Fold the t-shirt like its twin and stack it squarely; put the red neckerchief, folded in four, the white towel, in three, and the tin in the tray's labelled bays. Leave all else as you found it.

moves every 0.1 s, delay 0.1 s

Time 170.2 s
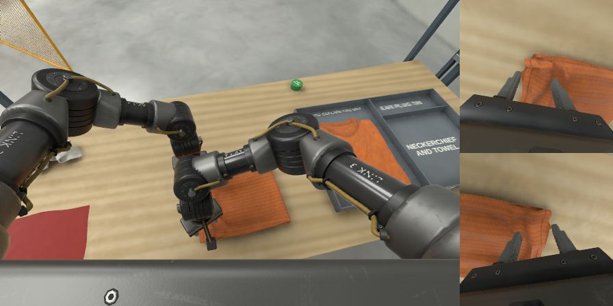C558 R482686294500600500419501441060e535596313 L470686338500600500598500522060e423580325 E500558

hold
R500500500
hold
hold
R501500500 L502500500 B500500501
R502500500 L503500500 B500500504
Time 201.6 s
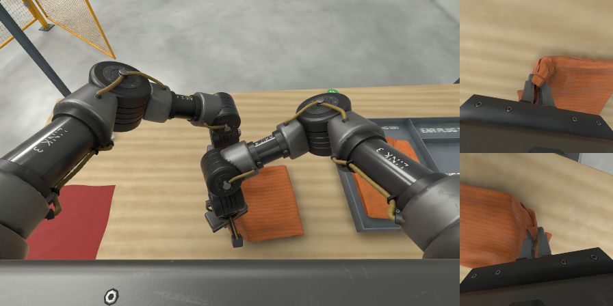C558 R501677295500600500417500444007e549587322 L497678342500600500600500496009e449576326 E500558

R510475503500489500500e503470512 L500473502500494500500
R511473503500488500500e503466512 L500472502500493500500
R511473503499488500500e505466511 L501472502500493500500
R510473504499489500500 L500472502500492500500
R510473505500490500500 L499473502500491500500
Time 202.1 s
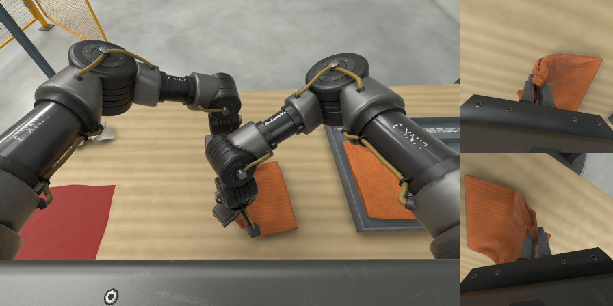C558 R506663297500600500430500428007e552571328 L498663343501600501600499509009e445567329 E500558

R510473506500491500500 L498473503500490500500
R510473507500491500500e508467506 L497473503500490500500
R510474506499492500500e504461504 L496473503499489500500
R510474506499492499500 L496473503500489500500e496478503
R510473507500492499500 L495474502500489501500e497471501
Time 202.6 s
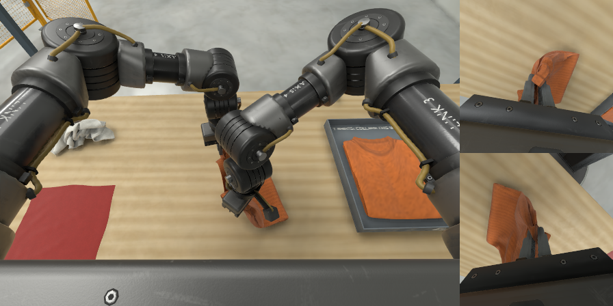C558 R511650301500600500441500419007e556554331 L496650344501600501596499526009e442558330 E500558

R509473508500492500500e506484501 L496473502500489500500e498469501
R509474507500492500500e514476501 L495474501499488500500e495472500
R509475507499492500500e514473500 L494475500499488500500e494476499
R508475508500492500500e514473499 L493475500500488500500e493476499
R507475508500492500500e515476498 L492475499500487500500e492475499
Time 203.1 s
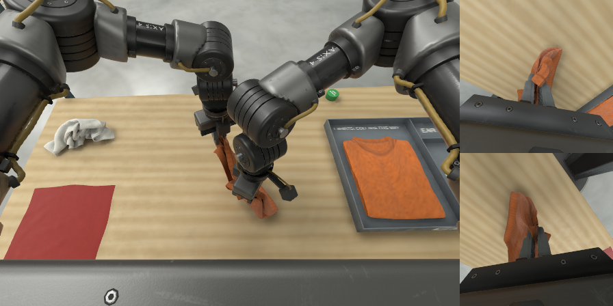C558 R515637305500600500453500412007e563541331 L493637345500600500589499545009e439544330 E500558

R507475508500492500500 L491475498500487500500e490479498
R508476508500492500500 L492475498500487500500e489482498
R508478508500492500500 L492477498500487500500e492480497
R507479508500493499500 L492480497500487500500e493478496
R506482509500493499500 L491482495500487500500e492482496
